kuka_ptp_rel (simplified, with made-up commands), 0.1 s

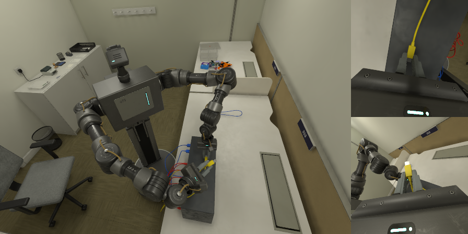R joints 90 0 -94 36 -23 66 -78, 662 121 454, -24 94 -23, 83 8 -55, 15. L joints 105 38 -124 113 -50 -6 -58, 520 238 225, 19 -16 -97, -65 -76 0, 15. Torso joints 808. Base. Camera 925 -137 1127, -63 31 -71, 52 85 -9

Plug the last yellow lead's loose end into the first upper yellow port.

R: PTP_REL {A1 -0.22, A2 1.40, A3 0.35, A4 3.18, A5 -0.75, A6 -3.87, A7 -0.15}
R: GRIP(0.0)
L: PTP_REL {A1 2.43, A2 -0.01, A3 -0.16, A4 0.62, A5 -0.33, A6 1.97, A7 0.93}
L: GRIP(0.0)
